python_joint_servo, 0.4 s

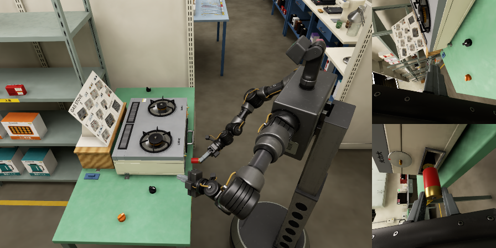R joints 51 3 -112 74 16 -9 -53, 467 203 908, 30 89 -34, 27 -42 -86, 32. L joints 22 100 -92 132 52 -14 -51, 396 498 1118, 94 -10 -33, -26 43 -87, 0. Torso joints 887. Base. Camera -103 1110 2120, 45 -61 -65, -82 -57 -4
right.servo_j([0.899, 0.050, -1.957, 1.293, 0.280, -0.149, -0.920])
right.gripper.move(0.032)
left.servo_j([0.385, 1.746, -1.608, 2.297, 0.915, -0.239, -0.884])
left.gripper.move(0.000)
torso.move(0.887)
base.move(0.000, 0.000, 0.000)

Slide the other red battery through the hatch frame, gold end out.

right.servo_j([0.896, 0.035, -1.965, 1.230, 0.295, -0.073, -0.935])
right.gripper.move(0.027)
